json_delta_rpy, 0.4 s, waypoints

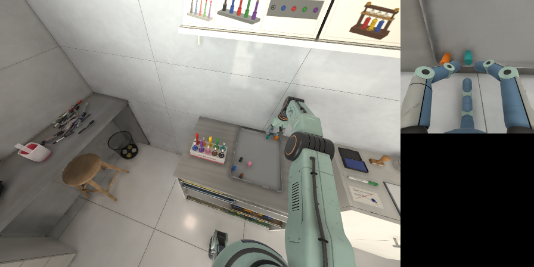R 715 -57 81, 8 0 -100, 48 88 4, 30, tips 0 -23 147, 20 11 146, -20 12 146. Base. Camera 41 232 787, 58 19 -79, 31 -95 0

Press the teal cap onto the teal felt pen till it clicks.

{"arm": {"position": {"x": 0.2, "y": 0.7, "z": -4.2}, "rotation": {"roll": -0.2, "pitch": -0.2, "yaw": 0.1}, "index": {"index_x": 0.4, "index_y": 0.8, "index_z": 0.1}, "middle": {"middle_x": 0.2, "middle_y": -0.1, "middle_z": 0.1}}, "base": {"forward": -0.2, "left": -0.1, "turn_left": 0.0}}
